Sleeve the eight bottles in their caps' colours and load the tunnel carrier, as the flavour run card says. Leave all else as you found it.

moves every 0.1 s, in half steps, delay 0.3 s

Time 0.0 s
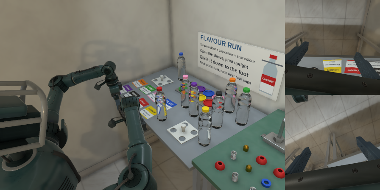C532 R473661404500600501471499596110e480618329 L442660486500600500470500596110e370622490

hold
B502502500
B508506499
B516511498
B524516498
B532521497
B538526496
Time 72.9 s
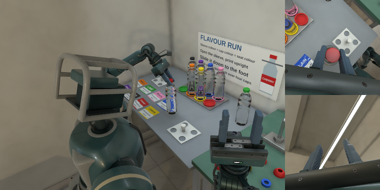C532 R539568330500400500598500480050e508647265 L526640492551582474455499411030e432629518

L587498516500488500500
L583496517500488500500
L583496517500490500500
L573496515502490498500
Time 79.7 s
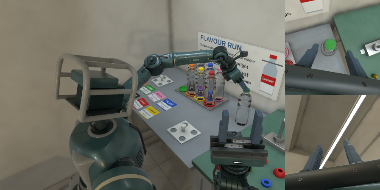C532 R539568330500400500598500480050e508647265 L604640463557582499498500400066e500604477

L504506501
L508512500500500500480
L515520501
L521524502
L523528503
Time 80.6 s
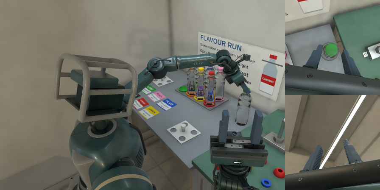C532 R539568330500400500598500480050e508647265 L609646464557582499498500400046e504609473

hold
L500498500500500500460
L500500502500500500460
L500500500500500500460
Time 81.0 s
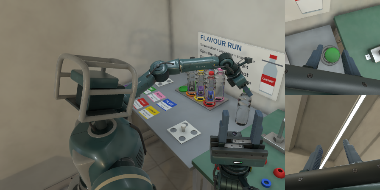C532 R539568330500400500598500480050e508647265 L611649464557582499498500400046e505611473

L500500500
hold
hold
hold
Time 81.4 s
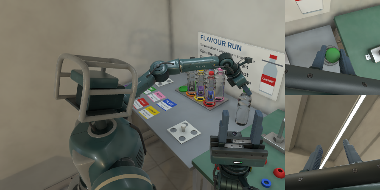C532 R539568330500400500598500480050e508647265 L611649464557582499498500400030e505611473

L500494500
L500488500
L496478501
L491466504
L478464513500498500500
L461466521500496500500
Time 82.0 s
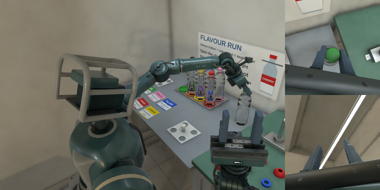C532 R540568330500400500598500480050e508647265 L611647464557582499498500400030e505611472

L445474530
L431482539500496498500
L422492545500494500500
L416496549500494500500
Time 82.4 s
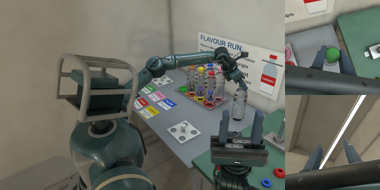C532 R539568330500400500598500480050e508647265 L603641468557582500500500400030e498605480

L417496553500494500500
L420496556500494500500e423488553
L424498557500494502500
L427498561500494502500
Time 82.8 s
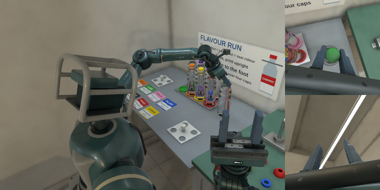C532 R539568330500400500598500480050e508647265 L586640479558582502504500400030e481601495

L428498567500494500500e431532552
L431496570500494500500e435540549
L436496573500494500500e437534538
L440496574500494500500e439528530
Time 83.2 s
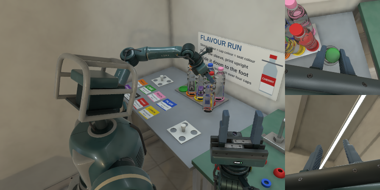C532 R539568330500400500598500480050e508647265 L569640492557582505509500400030e465603506

L443498576500494500500
L445496579500494500500
L448496583500494498500
L452496582500494498500
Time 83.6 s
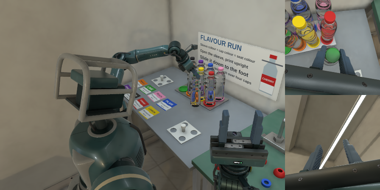C532 R539568330500400500598500480050e508647265 L556640508556582508513500401030e452610513

L455496583500494500500
L457496585500494500500
L459498585500494500500
L460498582500494500500
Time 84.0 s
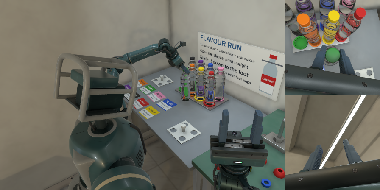C532 R539568330500400500598500480050e508647265 L546640524557582510517500401030e444616516

L468496572500494498500
L474496559
L482496541500496500500
L489496527
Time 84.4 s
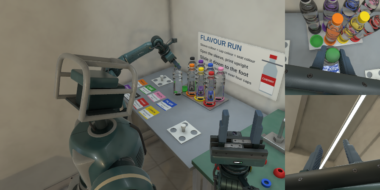C532 R539568330500400500598500480050e508647265 L536640545556582513522500403030e439622517

L496496511
L498496502
hold
hold
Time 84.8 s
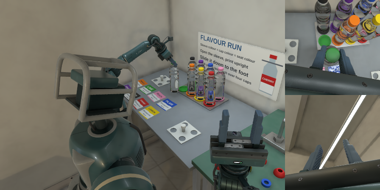C532 R539568330500400500598500480050e508647265 L533640552555582514524500403030e438623517

hold
hold
L500496498
L499494496
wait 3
L507498505
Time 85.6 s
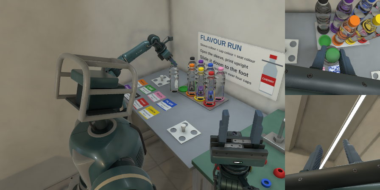C532 R539568330500400500598500480050e508647265 L533640551556582514524500403030e438623517

L516498509
L528498516
L538498525
L543498528
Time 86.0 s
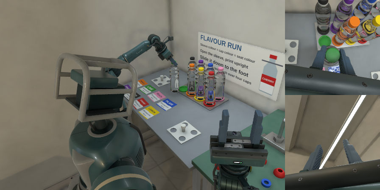C532 R539568330500400500598500480050e508647265 L535640552556582513524500403030e440621517

L545498529
L545498527
L542500526
L530506518
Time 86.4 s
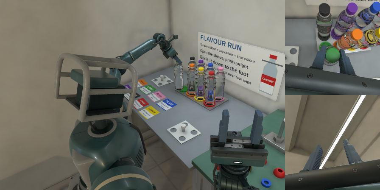C532 R539568330500400500598500480050e508647265 L544641558555582513524500403030e452617515

L517514513
L508516507
L502518502
L498518498
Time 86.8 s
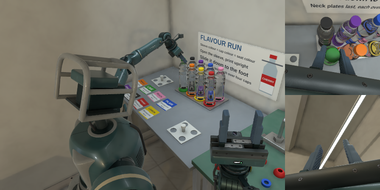C532 R539568330500400500598500480050e508647265 L551643563555582514524500403030e462616512

L498516498
L498510498
L500510498
hold
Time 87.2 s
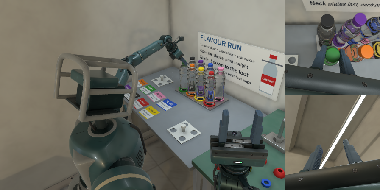C532 R539568330500400500598500480050e508647265 L551647563556582514524500403030e461618513

hold
L500506500498500500516
L500500498
L498492498
L495480497
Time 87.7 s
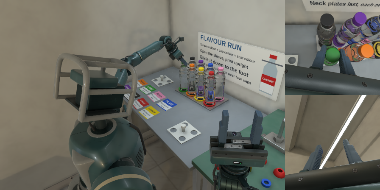C532 R539568330500400500598500480050e508647265 L551647563556582514524501403031e461618513

L489470496
L482462492e483480497
L471464478498498502500
L461472461498494502540
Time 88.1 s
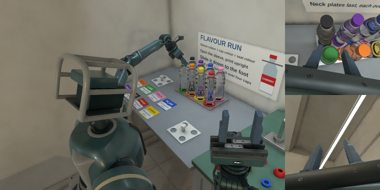C532 R539568330500400500598500480050e508647265 L550643562556582514524500403046e460617513

L455492442499492504540
L453510426497492505540
L461520412497492505540
L469528404497490507540
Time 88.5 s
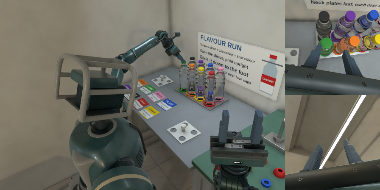C532 R539568330500400500598500480050e508647265 L543637554554583515528500404059e449615515

L477532401495490507533
L482536399495490507500
L486538399495490507500
L491538400495490505500
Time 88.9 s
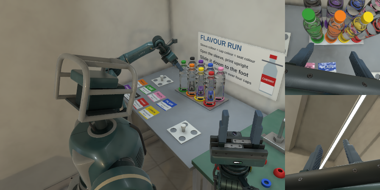C532 R539568330500400500598500480050e508647265 L536642536550585517534499406091e440620517

L493540399497490505500
L493540401497490507500
L495542403495490507500
L497544402495490505500
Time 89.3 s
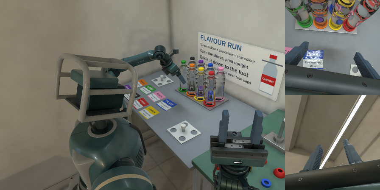C532 R539568330500400500598500480050e508647265 L534651511545587519542498409110e439622517

L497546402497490505500
L498546404497490505500e550464485
L496546405495490505500e557462480
L496548405495490505500e566466476
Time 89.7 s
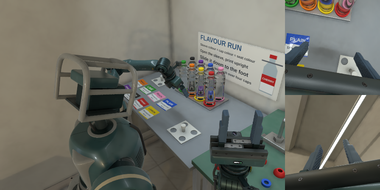C532 R539568330500400500598500480050e508647265 L533660490540590520549498413110e447618516

L496550407495490505500e573470470
L496552407497490505500
L495554409497490505500
L493554411497492505500
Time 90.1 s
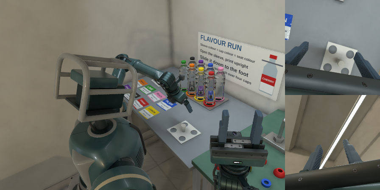C532 R539568330500400500598500480050e508647265 L532671469535592520555497417110e461610510

L491550420497492505500e575492451
L492542434497492503500e564496454
L494532454497494503500e544502466
L498520470
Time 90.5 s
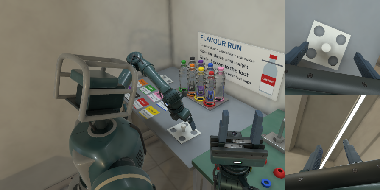C532 R539568330500400500598500480050e508647265 L531683449530593521561498421110e480607500

L499510486
hold
L500500500
hold
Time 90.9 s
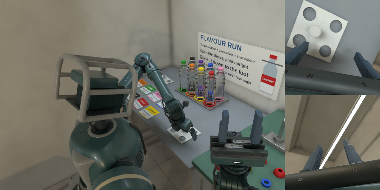C532 R539568330500400500598500480050e508647265 L530687442528594520563498423110e487607494

L500498500
R500492500e500490500 L500490500e500490500
R500476500e500474500 L500476500e500476500
R500462500e500464500 L500462500e500464500
R500452500e502458502 L500452500e496456501
R500452500e502460502 L500454500e496458501
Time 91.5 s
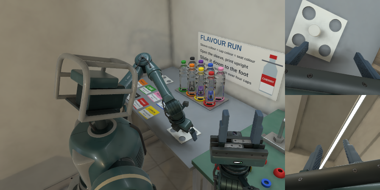C532 R539567330500400500598500480050e509644265 L530686442528594520563498422110e487605494

R500458500e500464500 L500460500e498462502
R500464500e498462500 L500464500e500464502
R500464500e498462500 L500464500e500462500
R500462500e500462500 L500462500e500462500
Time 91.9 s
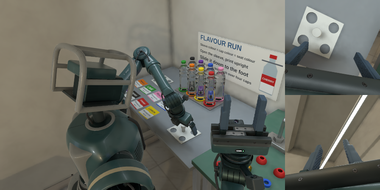C532 R539557330500400500598500480050e509636265 L530676442528594520563498422110e487596494

R500464500e500462500 L500464500e500462500
R500470500e498464498 L500470500e502466500
R500482500e495472497 L500482500e506474499
R500496500
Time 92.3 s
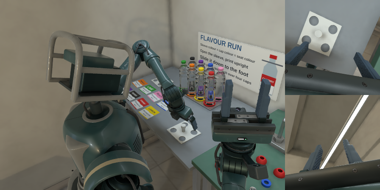C532 R539548330500400500598500480050e509627265 L530668442528594520563498422110e487587494

hold
hold
L500498500
hold
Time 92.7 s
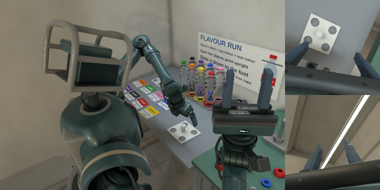C532 R539545330500400500598500480050e508623265 L530664442528594520563498422110e488584494

B500501500
B499504499
B498507497
B496510496
B495513495
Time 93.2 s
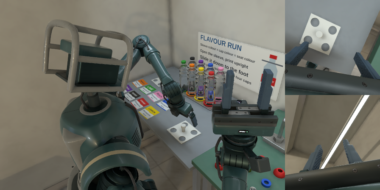C532 R539546330500400500598500480050e508624266 L530665442528594520563498422110e487584495

B494517494
B494520492
B493523491
B492525491
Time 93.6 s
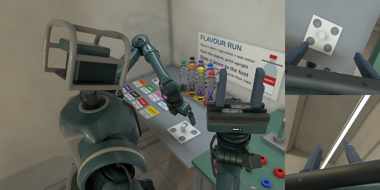C532 R536545333500400500598500479050e503624269 L528664445528594520562498422110e486584499

B490527490
B490530489
B489532488
B489534487
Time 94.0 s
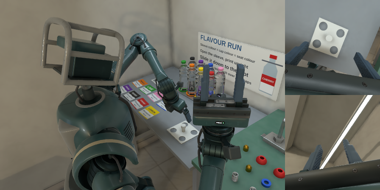C532 R529546340500400500597500476050e494624278 L524665452529594519560498420110e483584508

B488535486
B488537486
B488538486
B488539485
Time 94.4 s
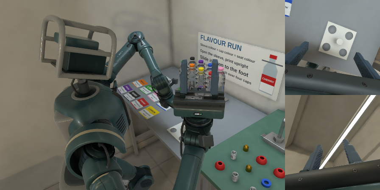C532 R519545349500400500596500473050e481624289 L519664462529594518557498418110e480584519

B487538485
L500500500 B487539485
B487538486
B487538486
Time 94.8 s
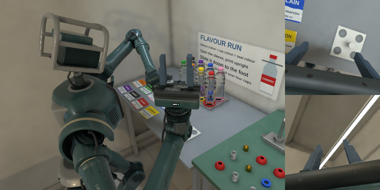C532 R508545361500400500595500468050e468624302 L513665474530594517553498415110e477584532

B488538486
B488537486
B489535486
B489533487
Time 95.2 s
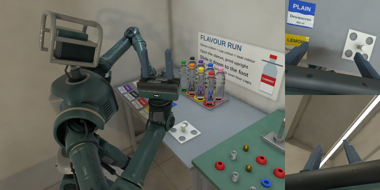C532 R498545373500400500593500464050e455624316 L508665486531594515549498413110e474584546

B489532488
B490530489
B491527490
B492524490
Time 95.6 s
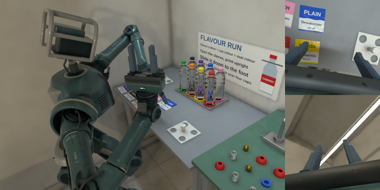C532 R489545385500400500592500460050e444624329 L503665496531594514546498411110e472584558

B493522491
B494519493
B494516494
B495513495
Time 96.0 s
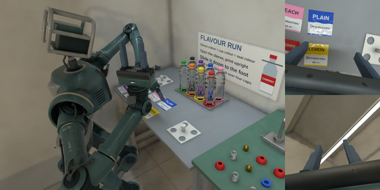C532 R482545394500400500590500457050e436624339 L500665505532594513543498410110e471584567

B497510496
B498506498
hold
hold
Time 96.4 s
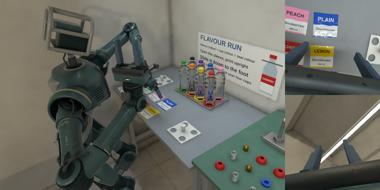C532 R479545399500400500590500456050e432624345 L499664510532594512541498409110e471584572

hold
hold
hold
hold
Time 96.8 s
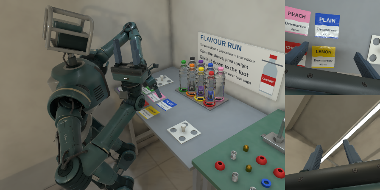C532 R478545400500400500590500456050e432624345 L498665511532594512541498409110e470584572

L492510500500498502500
L482522500498494502500
L467538499499490504500
L456550497497488507500
L452556496498486509500
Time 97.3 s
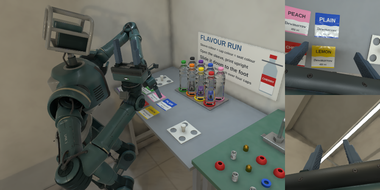C532 R478545400500400500590500456050e432624345 L497666511531594513542498409110e471585572

L452556496498486509500
L463544498499490506500e517520482
L477526499499494504500
L487512499498496502500
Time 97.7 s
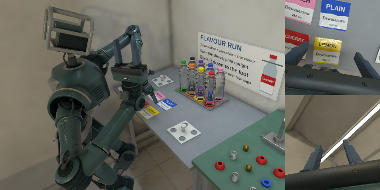C532 R478545400500400500590500456050e432624345 L488677510525596514551499414110e476591569

L496504499
hold
hold
L502508500497500505500
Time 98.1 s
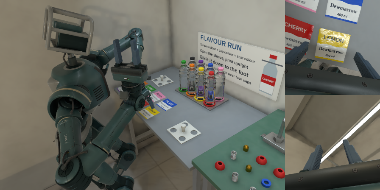C532 R478545400500400500590500456050e432624345 L483682509522597514555500416110e477593567

L502518500494500510500
L504530499489500517500
L503540497484500522500
L503544497484500522500
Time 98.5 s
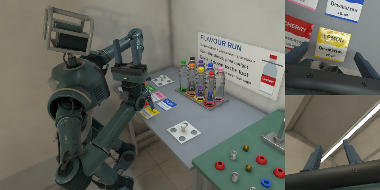C532 R478545400500400500590500456050e432624345 L484684509518598512555500416110e477595569

L502540500488502519500
L502534500492502512500
L502526500497500505500
L500522500498500502500e505506495
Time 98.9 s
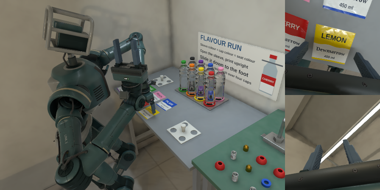C532 R478545400500400500590500456050e432624345 L484693509503600501554500416110e476603574

L500518498e505502495
L500514500e503506495
L500510500e502508498
hold
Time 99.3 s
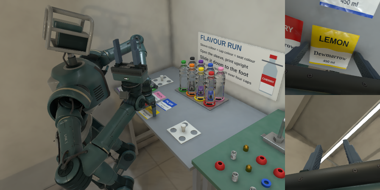C532 R478545400500400500590500456050e432623345 L484698509500600499554499416110e477605573

hold
hold
R504514499499496504500 L498508502
R510532500498494511481
R515556501496490517500 L498508502500500498500
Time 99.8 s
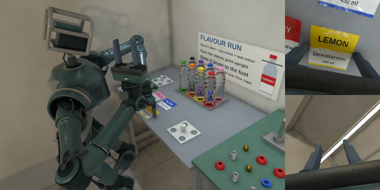C532 R478545400500400500590500456050e432624345 L485698509500600499554499416109e477605573

R519576502492484522500 L498508502500500498483
R520586508491480526500
R521590512494480528500 L500508500
R520594516494480528500
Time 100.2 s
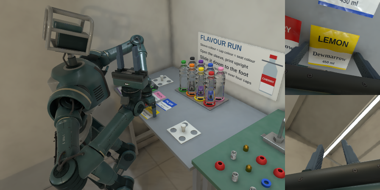C532 R480555400509400503592507461034e424623343 L485698509501600499554499416109e477605573

R519594521492480528500 L502508500498498500497
R516594525492480528500
R515592532492480528500
R514590536492480528500 L502506500500500498500
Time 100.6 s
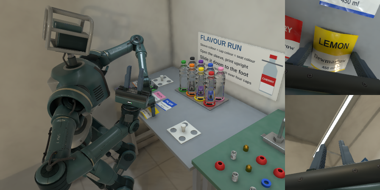C532 R485575403529405512593525475031e416621342 L484698509501600499554499416092e476605574

R512590538492480530500
R511590543492480530500
R508588547492480528500
R507586550492480528500
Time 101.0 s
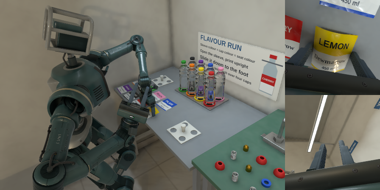C532 R487595410546414523589544487031e415623342 L484698509500600499554499416091e476605574

R505586552490480529500
R504586556490480529500e516524507
R502584559492480528500
R501580561492480528500
